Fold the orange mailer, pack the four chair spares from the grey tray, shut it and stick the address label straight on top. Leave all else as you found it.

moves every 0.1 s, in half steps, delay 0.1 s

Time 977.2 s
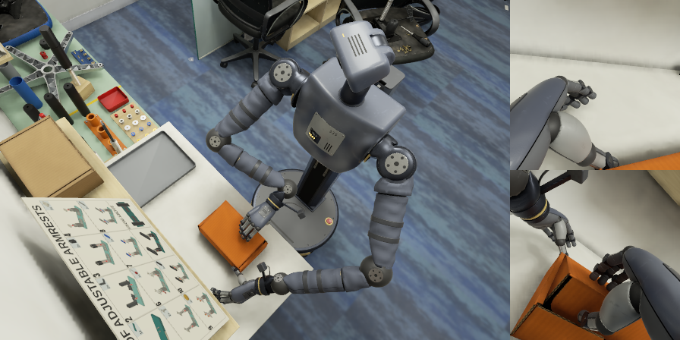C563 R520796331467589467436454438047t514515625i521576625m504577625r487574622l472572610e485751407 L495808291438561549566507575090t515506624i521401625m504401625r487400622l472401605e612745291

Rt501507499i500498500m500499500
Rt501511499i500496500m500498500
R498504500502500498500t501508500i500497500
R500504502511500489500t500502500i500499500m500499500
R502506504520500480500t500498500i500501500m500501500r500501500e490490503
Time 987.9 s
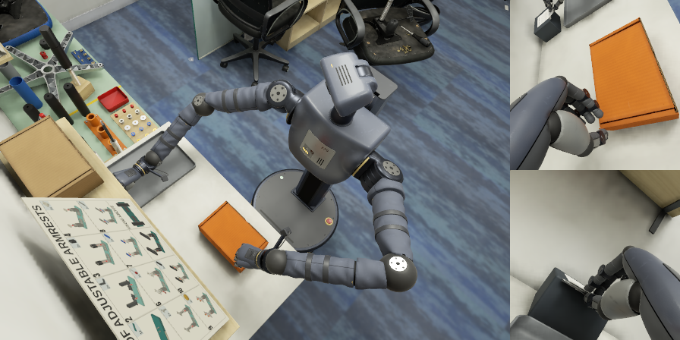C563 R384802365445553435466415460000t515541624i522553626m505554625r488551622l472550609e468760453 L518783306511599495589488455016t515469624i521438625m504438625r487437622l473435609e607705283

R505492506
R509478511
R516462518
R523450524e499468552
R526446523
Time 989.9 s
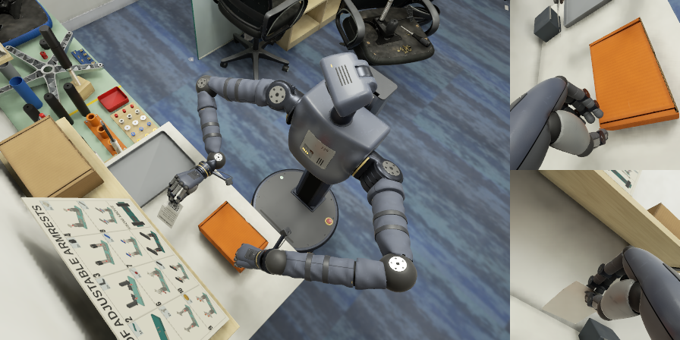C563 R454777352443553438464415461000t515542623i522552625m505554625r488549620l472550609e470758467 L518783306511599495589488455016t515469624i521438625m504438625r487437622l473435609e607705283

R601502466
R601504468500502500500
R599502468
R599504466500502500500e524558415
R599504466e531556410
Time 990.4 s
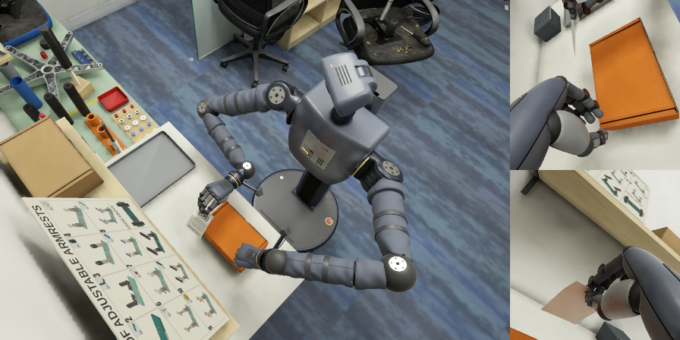C563 R482777343442553439463415461000t515542623i522552625m505554625r488549620l472550609e474774447 L518783306511599495589488455016t515469624i521438625m504438625r487437622l473435609e607705283

R597504468500502500500e542556413
R586510471e545550427
R568516477e541538444
R537510486
R512504497500500500500t503512496m500495498r500501500
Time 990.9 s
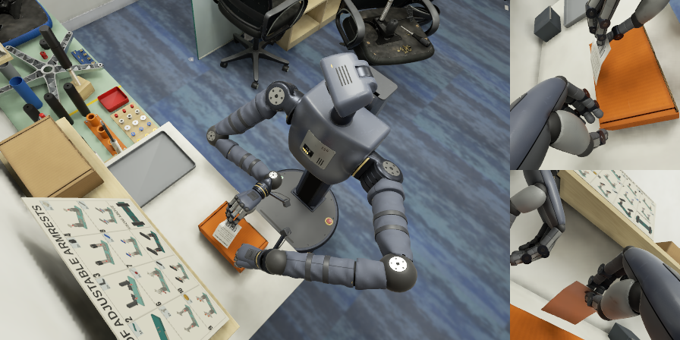C563 R505780336441553440463415462000t515542623i522552625m505554625r488549620l472550609e484785429 L518783306511599495589488455016t515469624i521438625m504438625r487437622l473435609e607705283

hold
hold
hold
hold
R502514498500506500500 L496504504
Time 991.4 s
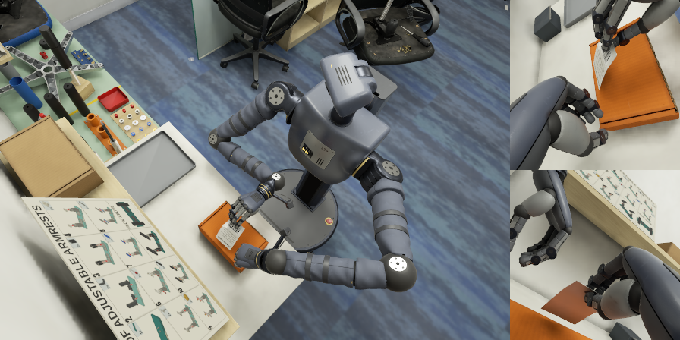C563 R505780336441553440463415462000t516541624i522552625m505553625r488550620l472550609e484785429 L518783306511599495589488455016t515469624i521438625m504438625r487437622l473435609e607705283

R504530500500510500500 L491510511
R506536501500508500500 L489514511500498500500
R507534505500504500500 L489512511
R509530509 L489510511
R513530513 L489512513
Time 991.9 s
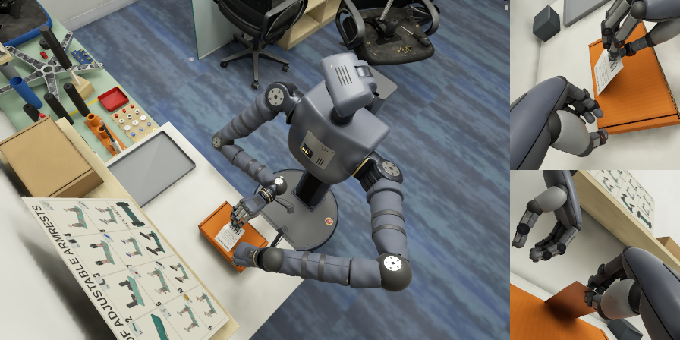C563 R507788336437553443461415464000t516541624i522552625m505553625r488550620l472550609e489790429 L516786308511599495589488456016t515469624i521438625m504438625r487437622l473435609e603706284

R514532515 L489512511
R514532515e509508509 L489512511
R514532515e509506507 L489512511
R511530513e509508507 L489510511
R507520507e507506505 L495506507
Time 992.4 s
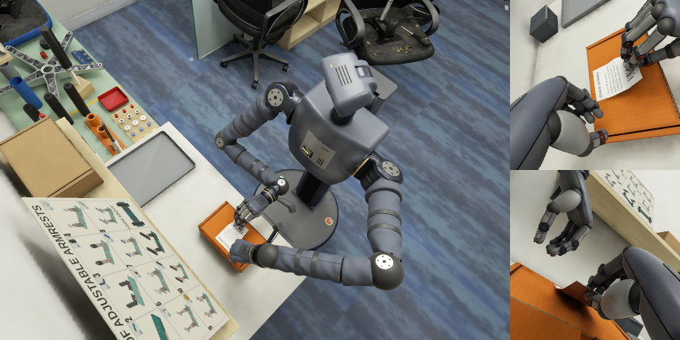C563 R510797340437553443461415464000t516541624i522552625m505553625r488550620l472550609e491792432 L513789311511599495589488456016t515469624i521438625m504438625r487437622l473435609e598707285

L498502502
hold
hold
L482508518
L465516536498498500500
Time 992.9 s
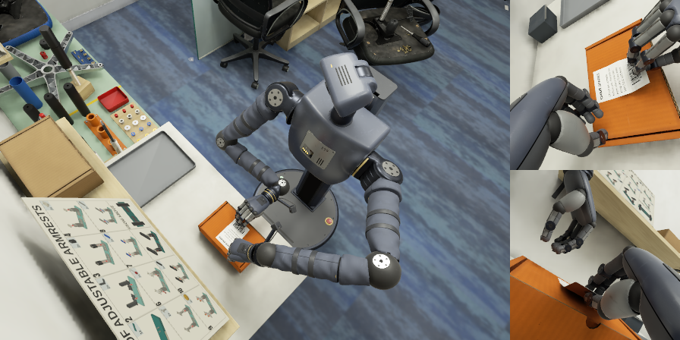C563 R511798341437553443461415464000t516541624i522552625m505553625r488551621l472550609e491792433 L512790312511599495589488456016t515469624i521438625m504438625r487437622l473435609e596707285

L460522544e442496524
L460522542500500500500e446500524
L467522535e454506521
L475522529e463512516
L482524518e475512511
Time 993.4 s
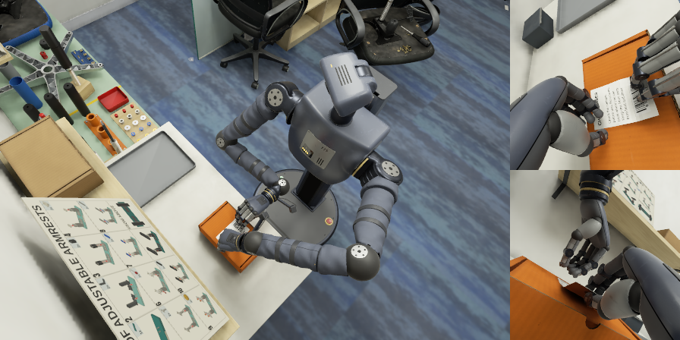C563 R511798341437553443461415464000t516541624i522552625m505553625r488551621l472550609e492792433 L502796323511599494589487457016t515469624i521438625m504438625r487437622l473435609e582708291

L487524511e481510508
L494518505
L500512500
Ri498491497r500498499 L502512500
Rr499500500 L502514500i500498501
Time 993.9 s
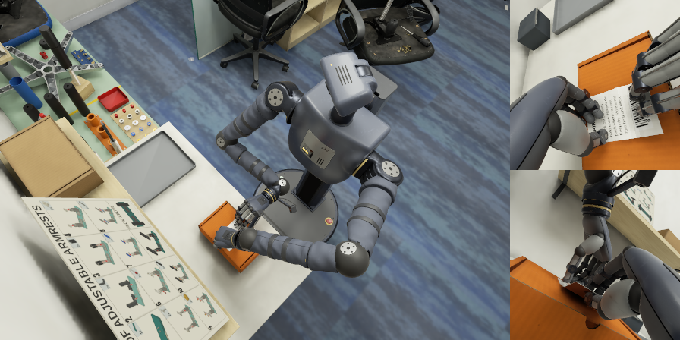C563 R511798341437553443461415464000t516541624i522552625m505553625r488551621l472550609e492792433 L499800325510599495589488457015t515469624i521440625m504438625r487437622l473435609e580710292

Li500497501
Rt502510496i500493497m500497498 Li500496501m500498501
R500496500t501504499i500498499m500499499r501500500 L506512497i500495501
R500492500t500499500i500501500m500501500l500501500 Li500494502m500497502
Rt500498500i500502500m500502500r500502500l500502500
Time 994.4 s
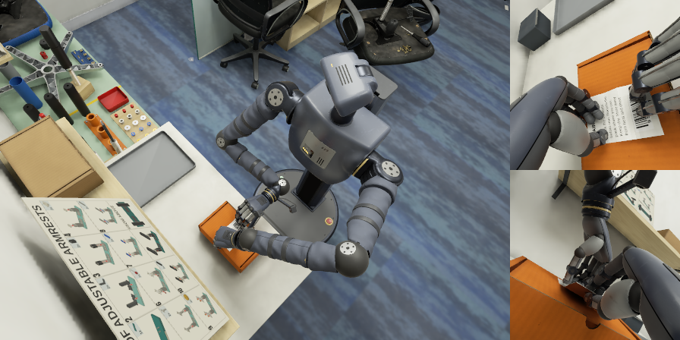C563 R511798341437553443461415464000t516540624i521552626m505553624r488551621l472550609e491792432 L499800325510599495589489457014t515469624i521440624m504439624r487437622l473435609e580710292

Rt500497500i500503500m500503500r500504500l500504500 Li500494502m500497502
Rt500496500i500504500m500505500r500505500l500505500 Li501493502m500496502
Rt500488500i500513500m500511501r500509500l499516500
Rt500487500i500511500r500510501l500514500 Li501492502
Rt500488500r500510501 Li500492502
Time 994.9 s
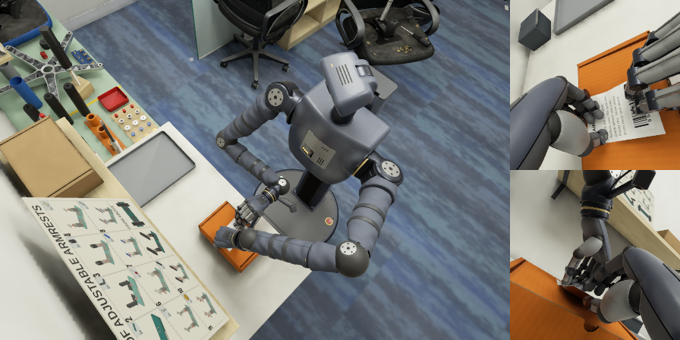C563 R511797340437553443461415464016t516531624i521561625m505562625r488559620l472562609e491792432 L499800325510599495589489457014t515469624i521440625m504439625r487437622l473435609e580710292

Rt499492499l500504500 Li500491502m500495502
Rl500502500
Li500491502
Rt499496500 Li500490502
Rt499497501
R502502504 Li500490503
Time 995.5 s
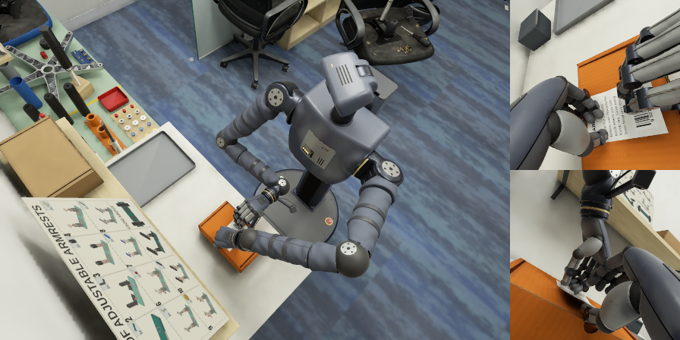C563 R511797340437553443461415464027t515524623i521566625m505566625r488567621l473569609e491792432 L499800325510599494589489457015t515469624i521439625m504438625r487437622l473435609e580710292

R509502509t499498501 Lm500495503
R514502515
R518502518t500499501e518516514 Li501490502
R518500522t500500501e525522526 Lm499496502
R515496531e519516530 Li501489502
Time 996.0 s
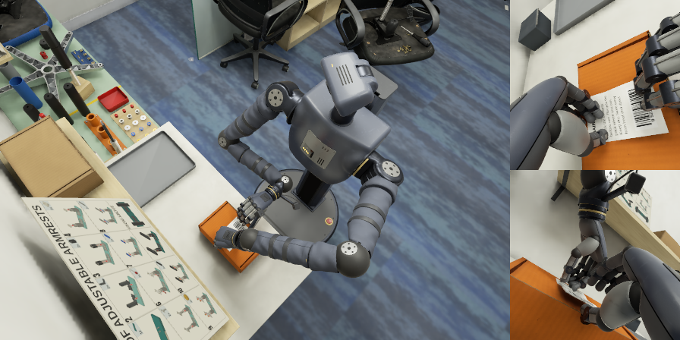C563 R515797345437553443461415464027t514524625i521566625m505566625r488567621l473569609e495795436 L499800325510599494589489457015t515469624i521439625m504438625r487437622l473435609e580710292

R506492538502500498500t500497500i500505500m499505500r499504500l500504500e510508539
R486490544504498496500t500499500
R463488550506498495500 L502514502
R441486554505498493500t501496500i500505500m500506500r500506500l500506500 L509506507
R427486556507496491500t501498500i500503500m500503500r500503500l500503500 L516500515
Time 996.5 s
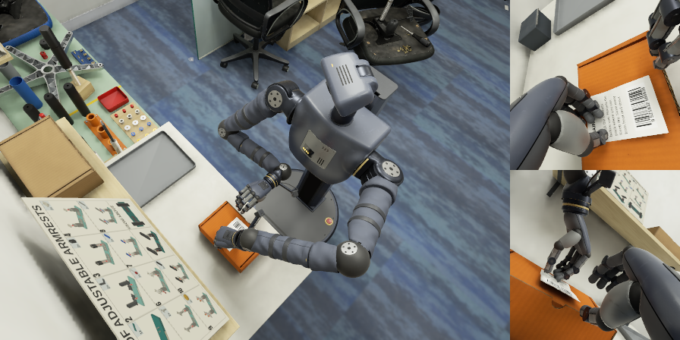C563 R509794358441558444458419460035t515522625i521572625m504572625r487572622l473574609e490791451 L500800326510599494589489457018t515469624i521435626m503436626r487437622l473435609e580709292

R423484558507496491500t500492500i500508500m500508500r500509500l500508500e440420586 L520498520m500497501
R425484558507496491500t500498500i500502500m500502500r500502500l500502500e446408586 L524500524i500496500e510496497
R425484558507496493500t500491500i500509500m500509500r500509500l500509500 L524504522i500500499m501502499e508502495
R429488551507496493500t500492500 L520510518i500502499m501504498e506504495
R457494530l500506500 L513514511i500504499e503514494
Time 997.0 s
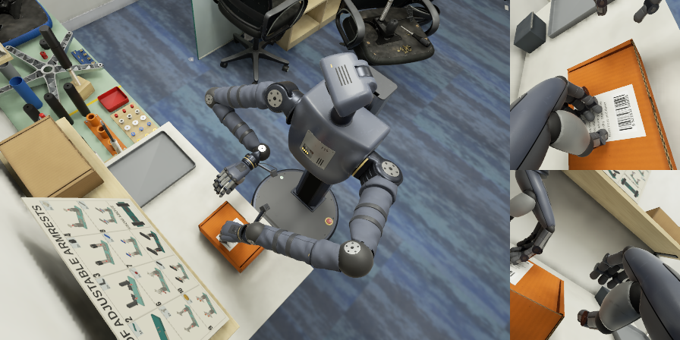C563 R489790373448566446454425452055t515512625i521582626m504582626r487582622l473585610e477765476 L505800331510599494589488457021t515469624i521431626m504436626r487437622l473435609e582708292

R485500510 L506516503i500504500m500502499e501520494
L504516500i500504500e500516496
L508514499i500504500
L515508505i500504500
L521500512
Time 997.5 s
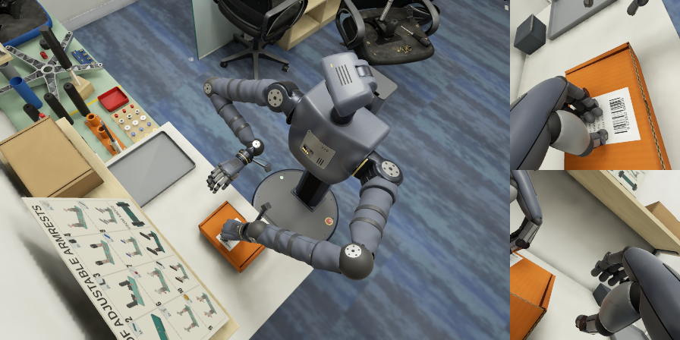C563 R487790375448567446453425452060t515509625i521584626m504584625r487584622l473587610e477763478 L506800333510599495589489457017t515469624i521437625m504438625r487437622l473435609e583709291

L524496518
L524494522
L522500522e502498500
L518506518e505512493
L511512511e503516494
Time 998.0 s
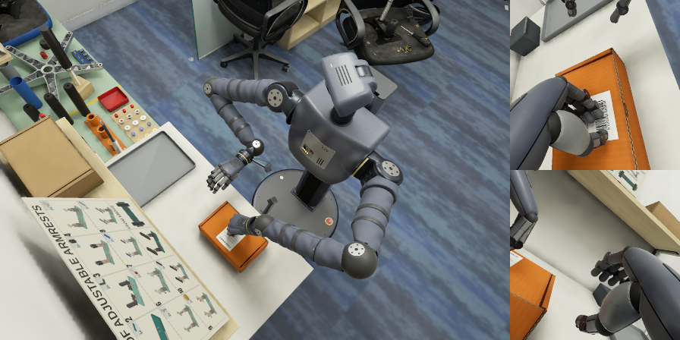C563 R487790375448567446454425452060t515509625i521584626m504584625r487584622l473587610e477763478 L512800338511599494589488457016t515469624i521438626m504438625r487437622l473435609e584708290

L504512504
L502512502i500499500
hold
Li501497500
hold
R500500500 Li501496501m500498501
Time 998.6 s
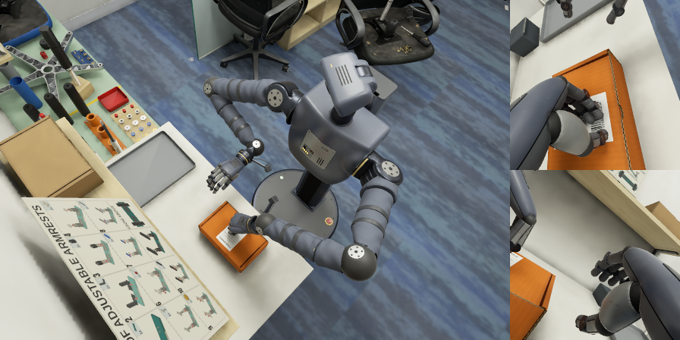C563 R487790375448567446454425452060t515509625i521584626m504584625r487584622l473587610e477763478 L512801339510599494589488457014t515469624i521440624m504439624r487437622l473435609e584709290

hold
L511490493t500502500i500492502m500495502r500498500l500498500
L524458479m500494502
L536436460t500508500i500490500m500491500r500491500l500492500
L553440444i500495499m500494499
L564450435t500507500m500496499r500494500l499494500e600484474
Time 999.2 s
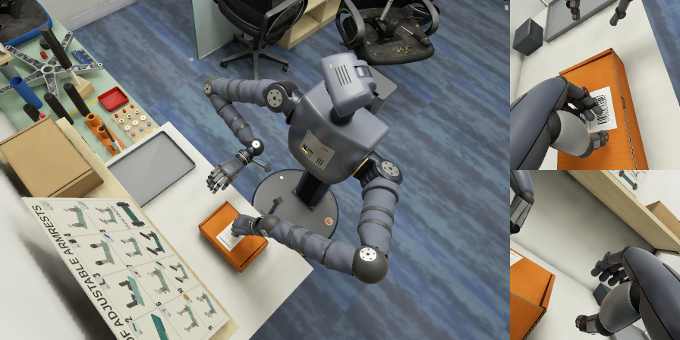C563 R487790375448567446453425452060t515509625i521584626m504584625r487584622l473587610e477763478 L518791332511599494589488457029t515474624i521429626m504430626r487431622l473429609e598704286

L567456429t500509500i500494500m500493500r500492500l499492500e606490479
L567458429e611502483
L567458429t500512500i500489500m500489500r500489500l500489500e607510489
L553466444e578506498
L526486475e536504500
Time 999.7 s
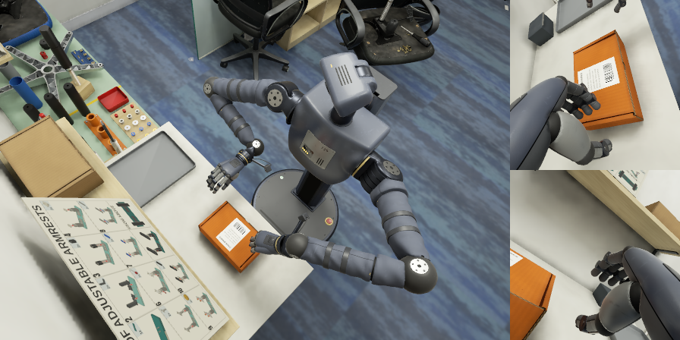C563 R487790375448567446454425452060t515509625i521584626m504584625r487584622l473587610e477763478 L536779313510599494589488457053t515487624i521419625m504419625r487419622l472416610e626704282

L504498496t500502500
hold
hold
hold
R502498500
